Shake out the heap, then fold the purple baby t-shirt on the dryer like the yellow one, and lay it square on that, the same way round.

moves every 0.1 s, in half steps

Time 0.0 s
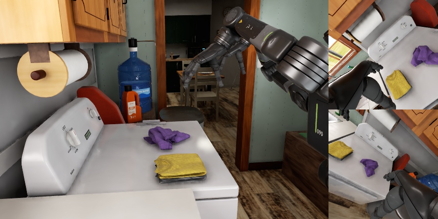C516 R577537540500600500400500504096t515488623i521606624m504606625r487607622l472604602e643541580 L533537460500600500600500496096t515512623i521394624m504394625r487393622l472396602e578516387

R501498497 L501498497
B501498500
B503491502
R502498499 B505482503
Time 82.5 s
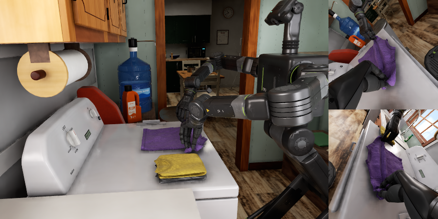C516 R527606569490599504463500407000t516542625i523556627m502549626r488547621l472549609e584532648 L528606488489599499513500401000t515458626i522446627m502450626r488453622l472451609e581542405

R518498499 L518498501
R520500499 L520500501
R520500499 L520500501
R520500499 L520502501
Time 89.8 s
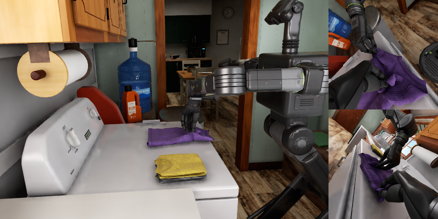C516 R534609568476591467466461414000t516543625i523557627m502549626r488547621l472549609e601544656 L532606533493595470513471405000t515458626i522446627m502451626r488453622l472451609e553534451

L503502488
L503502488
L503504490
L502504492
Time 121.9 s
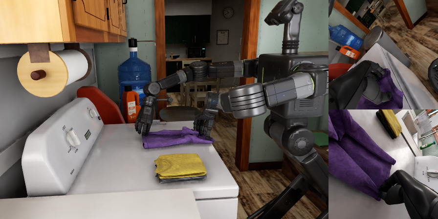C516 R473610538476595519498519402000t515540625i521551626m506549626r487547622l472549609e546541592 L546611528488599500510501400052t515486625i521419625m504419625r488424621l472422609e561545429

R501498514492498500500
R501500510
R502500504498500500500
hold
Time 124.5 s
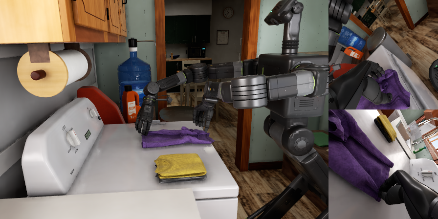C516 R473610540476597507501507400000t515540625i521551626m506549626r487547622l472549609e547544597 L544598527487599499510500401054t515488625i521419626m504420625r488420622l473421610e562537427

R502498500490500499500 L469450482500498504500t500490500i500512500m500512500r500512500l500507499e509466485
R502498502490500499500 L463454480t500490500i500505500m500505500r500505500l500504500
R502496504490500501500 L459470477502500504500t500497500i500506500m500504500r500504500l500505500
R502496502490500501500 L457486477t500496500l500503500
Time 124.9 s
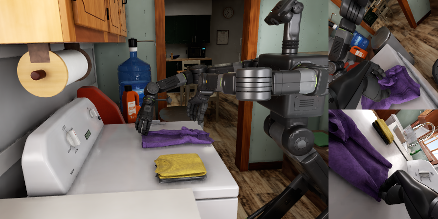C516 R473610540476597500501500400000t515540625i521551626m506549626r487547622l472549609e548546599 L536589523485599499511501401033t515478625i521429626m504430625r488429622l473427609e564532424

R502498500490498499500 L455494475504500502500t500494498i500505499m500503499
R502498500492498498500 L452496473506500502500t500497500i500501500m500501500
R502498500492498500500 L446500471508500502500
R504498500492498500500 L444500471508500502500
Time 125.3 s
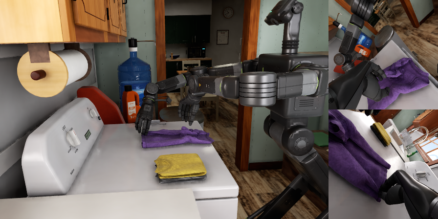C516 R473610540476597493502493400000t515540625i521550626m506549626r487547622l472549609e549549600 L525589517483599503511505401027t515475624i521432626m504432625r488431622l473429609e566535421

R504498502492500500500 L442500470506500502500
R502496502492500500500 L442500470506500502500e500516500
R502498502492498500500 L440500472506500502500e498516504
R502498502492498500500 L439500474506500502500e496522508
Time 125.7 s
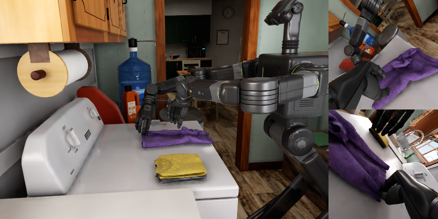C516 R473610540477597487503488401000t515540625i521550626m506549626r487547622l472549609e549551601 L512589511482598508511510401028t515475625i521432626m504432625r488431622l473429609e566539421

R502498502492500500500 L441502478508500502500e491524513
R502496502492500500500 L441504482508500502500
R504498500492498500500 L443504486506500502500
R504498500492498500500 L444506491506500502500
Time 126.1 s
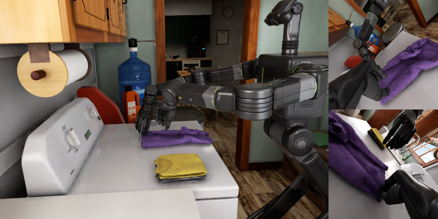C516 R473610540478596482503482402000t515540625i521550626m506549626r487547622l472549609e550553602 L499590507481597513511515402028t515475625i521432626m504432625r488431622l473429609e564544424

R502498500492500500500 L444514493506500504500
R502498502494500500500 L446522493506500506500
R502498502494500500500 L450524495506498504500
R502498500494500500500 L456524497506498504500
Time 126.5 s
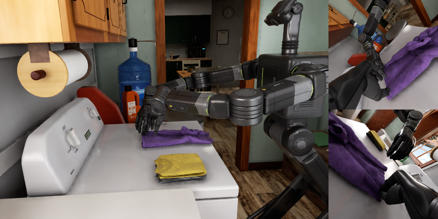C516 R473610540478595477503477403000t515540625i521550626m506549626r487547622l472549609e550555602 L486595506478596517510520403028t515475625i521432626m504432625r488431622l473429609e561550431

L468520498
R504498500498500502500 L478514499502500504500
L488506499e493500516
R504498500498500500500 L498500500
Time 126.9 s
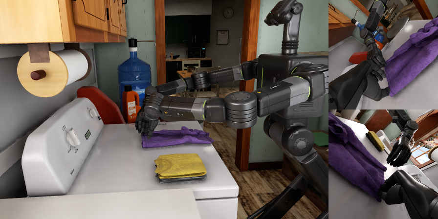C516 R473610540478594475503475403000t515540625i521550626m506549626r487547622l472549609e551555603 L481599506477595519510522403028t515475625i521432626m504432625r488431622l473429609e559553436

hold
hold
hold
L502498502496498498500t500498500i500501500r500502500l500503500
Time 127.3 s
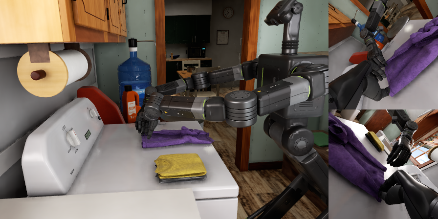C516 R473610540478594474503474403000t515540625i521550626m506549626r487547622l472549609e551556602 L481598506476595519510522403028t515475625i521432626m504432625r488431622l473429609e559552436

L500500504492498498500t500493498i500504499m500502499
L500500508486496497500t500498500i500502500m500502500r500502500l500502500
L499504512482494497500
L499506514478494497500
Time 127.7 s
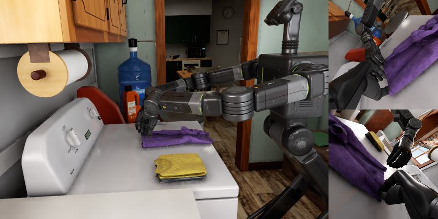C516 R473610540478594474503474403000t515540625i521550626m506549626r487547622l472549609e551555602 L480600507478597508514511402023t515472625i521434626m504434625r488434622l473432609e557549439

R502500500 L497510512474494494500
L497510512474494494500
R504500498 L497514512474494494500
R504500498 L497516510474494494500
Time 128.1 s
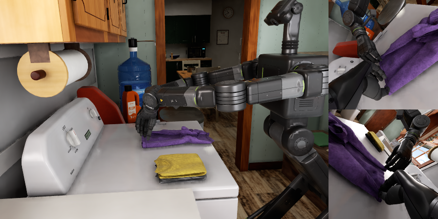C516 R473610540478594474503474403000t515540625i521550626m506549626r487547622l472549609e551556602 L479603509483598488518491402023t515472625i521434626m504434625r488434622l473431609e554545448

R504502500 L498518508476494493500
R502502500 L500520506480496495500
R502502498 L500522504486498497500
L502518500
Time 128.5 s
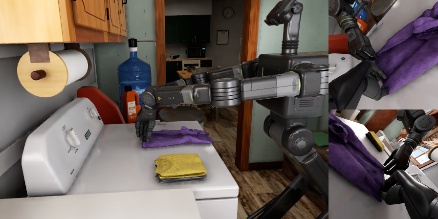C516 R473610540478594474503474403000t515540625i521551626m506549626r487547622l472549609e551556602 L478608510487596475520478405023t515472625i521434626m504434625r488434622l473431609e552544458

R502504498 L502514498498500500500
hold
L502500498
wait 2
Lt500494500i500506500m500505500r500505500l500505500
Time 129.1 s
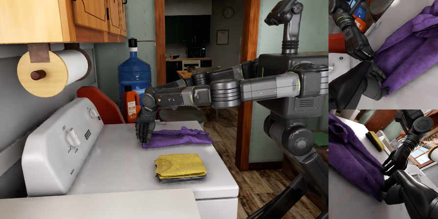C516 R473610540478594474503474403000t515540625i521551626m506549626r487547622l472549609e551556602 L479609510487596475520478405023t515472625i521434626m504434625r488434622l473431609e552545459

hold
Lt500494500i500506500m500506500r500505500l500505500
Lt500494500i500506500m500505500r500505500l500505500
Lt500494500i500506500m500506500r500505500l500505500
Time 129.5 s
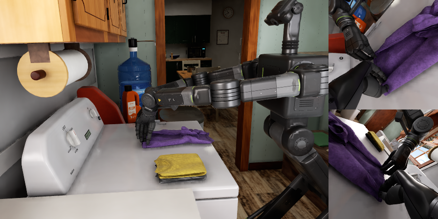C516 R473610540478594474503474403000t515540625i521551626m506549626r487547622l472549609e551556602 L479609510487596475520478405009t515465625i521442626m504441626r488440622l472438609e552545459

Lt500494500i500507500m500506500r500505500l500505500
Lt500494499i500507499m500506499r500505500l500505500
Lt500493499i500508498m500506499r500505500l500505500
Lt500492499m500506500r500505500l500505500
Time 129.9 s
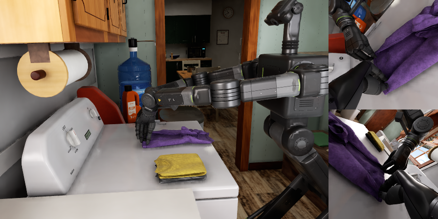C516 R473610540478594474503474403000t515540625i521551626m506549626r487547622l472549609e550556602 L479609510487596475520478405000t515461625i521447626m504447626r488447622l472445609e552545459

Lt500497499i500503499m500506500r500505500l500506500
Lt501490497i499507498m500503498r500505500
Lt502475490i499515495m501506496
Lt504463482i498521491m501509494
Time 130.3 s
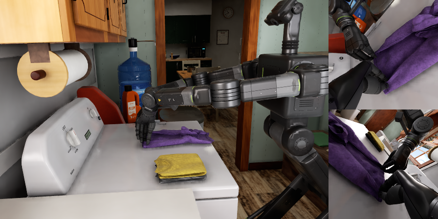C516 R473610540478594474503474403000t515540625i521551626m506549626r487547622l472549609e550556602 L479609510487596475520478405000t516461626i522448626m504450626r487453622l472451609e552545459

Lt504460478i497523489m501510494
Lt504461479
Li497524489
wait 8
L502494500504500500500
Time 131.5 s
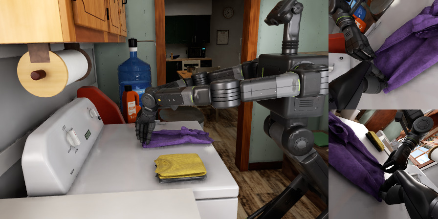C516 R473610540478594474503474403000t515540625i521551626m506549626r487547622l472549609e550556602 L479609510487596475520478405000t515459625i522447626m503451625r488453622l472451609e552545459

R504504500498500500500 L502488500506502502500
L502484500510504505500
R504504500496500500500 L500482500514504505500
R504504500494498500500 L500486504518506505500e503504480
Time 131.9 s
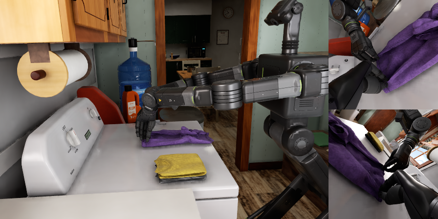C516 R473610540478593472504472404000t515540625i521551626m506549626r487547622l472549609e551557602 L478606511484597484518487403000t515459625i522447626m503451625r488453622l472451609e553546455

R502504500494498500500 L499492510522508505500
R502504500496498500500 L499494514524508505500
R504504500496500500500 L499498516524508505500
R504504498494500500500 L499500516522506505500
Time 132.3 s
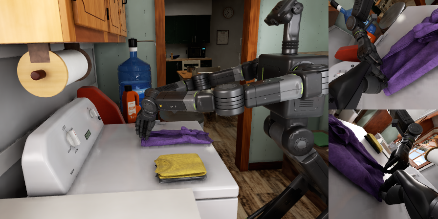C516 R473610540478592468504468405000t515540625i521551626m506549626r487547622l472549609e551558602 L477606515479598501512504401000t515459625i522447626m503451625r488453622l472451609e554549452

R504504500494498500500 L499506514520506503500
R504504498496498500500 L499508512516506503500
L501510510514504503500
R504504500498500500500 L502508508512504503500
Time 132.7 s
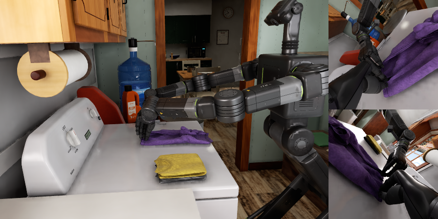C516 R473610540478591465505466406000t515540625i521551626m506549626r487547622l472549609e551559601 L477608518477597513509515402000t515459625i522447626m503451625r488453622l472451609e555555452

L502506504508502500500
L504504502504502500500
hold
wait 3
L502500498
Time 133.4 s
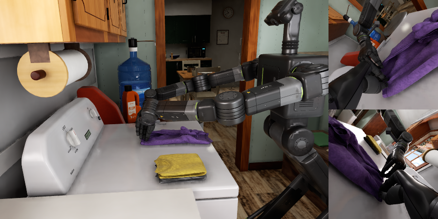C516 R473610540478591465505465406000t515540625i521551626m506549626r487547622l472549609e551559602 L477609519477596516507518402000t515459625i522447626m503451625r488453622l472451609e555557453

L502502498
L502504498
L502506498
L502506498
